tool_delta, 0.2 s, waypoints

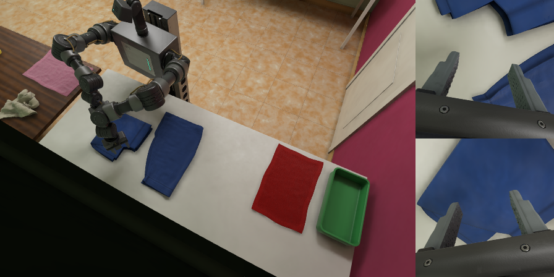R -571 1135 705, 0 100 0, 86 0 50, 63. L -461 1136 516, 0 100 0, 86 0 50, 65. Base. Camera 1272, 1 89 45, 100 -1 0

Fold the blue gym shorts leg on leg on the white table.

R500500500500500500500 L500500500 B500500570
